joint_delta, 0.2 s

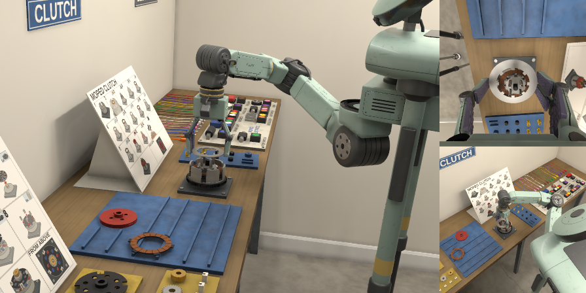R joints 43 105 -69 116 -66 101 -27, 602 127 944, -1 0 -100, 96 27 0, 86. Torso joints 581. Base. Camera -13 1371 1426, 40 -86 -32, -89 -44 6

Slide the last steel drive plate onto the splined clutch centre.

R543502478503487480457499 B500500500
